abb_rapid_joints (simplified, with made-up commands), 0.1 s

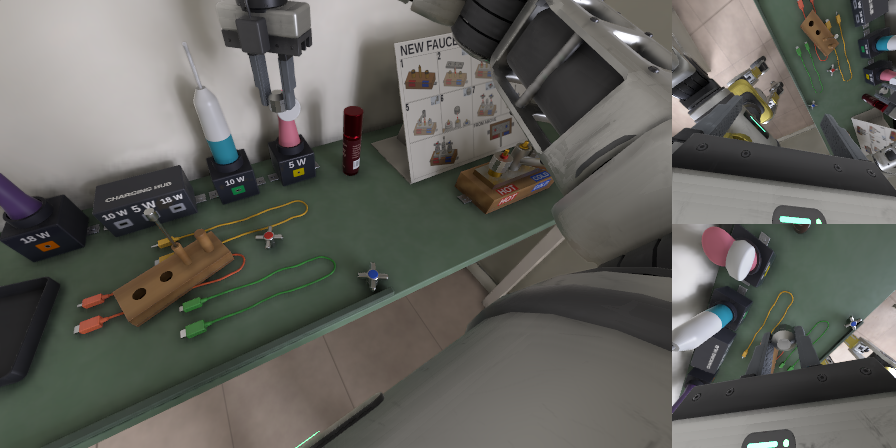R joints 99 31 -82 74 -86 104 93, 528 -179 258, 0 0 -100, -76 -65 0, 30. L joints 151 22 -89 83 -32 115 -61, 261 70 528, 0 0 -100, 68 -73 0, 110. Torso joints 480. Base. Head -30 50. Camera 106 -39 467, 55 -32 -77, -51 -86 0
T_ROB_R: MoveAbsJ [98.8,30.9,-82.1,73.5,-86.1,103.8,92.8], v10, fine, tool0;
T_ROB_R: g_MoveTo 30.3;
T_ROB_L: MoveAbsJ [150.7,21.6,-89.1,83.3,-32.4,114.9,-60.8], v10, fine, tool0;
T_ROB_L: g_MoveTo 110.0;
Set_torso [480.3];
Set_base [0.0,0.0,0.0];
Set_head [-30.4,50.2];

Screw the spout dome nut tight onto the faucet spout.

T_ROB_R: MoveAbsJ [98.9,30.6,-82.2,73.3,-86.2,103.9,92.9], v300, fine, tool0;
T_ROB_R: g_MoveTo 0.0;
T_ROB_L: MoveAbsJ [150.7,21.9,-89.1,83.5,-32.5,114.9,-60.9], v150, fine, tool0;
Set_base [-3.2,0.1,-3.8];
